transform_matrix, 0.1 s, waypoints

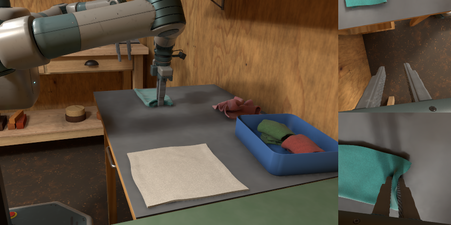R 582 68 817, -1 15 -99, 3 -99 -15, 13. L 494 445 932, 10 0 -99, -99 -4 -10, 40. Base. Camera 275 -1039 1203, 28 89 -35, 96 -29 3
right matrix: 1.000 0.029 -0.005 0.582 0.030 -0.988 0.149 0.068 -0.001 -0.149 -0.989 0.817; gripper: 0.013
left matrix: 0.040 -0.994 0.102 0.494 -0.999 -0.040 0.004 0.445 0.000 -0.102 -0.995 0.932; gripper: 0.040
base: 0.000 0.000 0.000

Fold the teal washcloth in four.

right matrix: 1.000 0.030 -0.004 0.581 0.030 -0.990 0.139 0.076 0.000 -0.139 -0.990 0.837; gripper: 0.012
left matrix: 0.040 -0.995 0.095 0.494 -0.999 -0.040 0.006 0.444 -0.002 -0.095 -0.995 0.932
